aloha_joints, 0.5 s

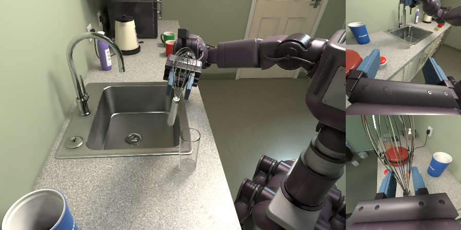R joints 5 70 20 125 -95 39 -10, 539 -376 331, 83 52 -21, 55 -82 16, 36. L joints 38 18 -3 104 101 -79 127, 565 64 246, -7 -100 -7, -99 8 -13, 94. Torso joints 257. Camera 921 -72 630, -60 -51 -62, -66 75 2
[0.658, 0.309, -0.050, 1.814, 1.757, -1.384, 2.215, 1.00, 0.086, 1.225, 0.353, 2.184, -1.667, 0.677, -0.174, 0.38, 0.257]

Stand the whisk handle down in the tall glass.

[0.657, 0.309, -0.050, 1.814, 1.757, -1.384, 2.214, 1.00, -0.018, 1.049, 0.479, 2.339, -1.746, 0.584, -0.020, 0.00, 0.257]
